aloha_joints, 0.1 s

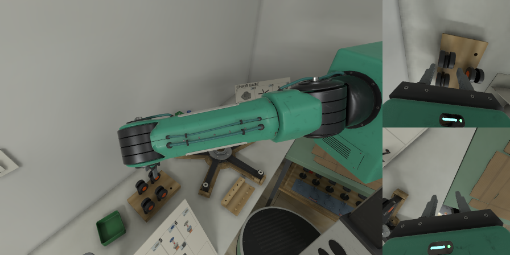R joints 73 47 -107 115 -115 69 101, 452 -206 167, 0 0 -100, -45 -89 1, 47. L joints 64 81 -105 81 89 -51 -57, 412 680 113, -4 6 -100, -85 -52 1, 55. Torso joints 807. Base. Camera -168 610 852, 74 -19 -65, -30 -95 -5
[1.108, 1.417, -1.835, 1.409, 1.547, -0.887, -0.992, 0.50, 1.269, 0.828, -1.872, 2.013, -2.005, 1.207, 1.771, 0.43, 0.807, 0.000, 0.000, 0.000]

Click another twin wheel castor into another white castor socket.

[1.090, 1.398, -1.839, 1.387, 1.556, -0.866, -0.996, 0.50, 1.270, 0.827, -1.872, 2.012, -2.004, 1.207, 1.770, 0.43, 0.807, 0.000, 0.000, 0.000]
